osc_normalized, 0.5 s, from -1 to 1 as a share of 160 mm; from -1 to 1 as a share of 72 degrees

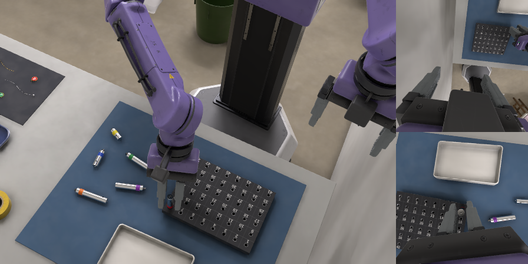R 629 103 53, 38 17 -91, 42 -91 1, 23. L 479 338 319, 0 0 -100, 0 -100 0, 94. Camera 954 305 912, -49 -23 -84, -51 86 6

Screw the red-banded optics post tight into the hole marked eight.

[-0.005, 0.000, 0.004, 0.000, -0.002, 0.651, 0.51, -0.001, 0.001, 0.000, 0.000, 0.000, 0.000, -1.00]
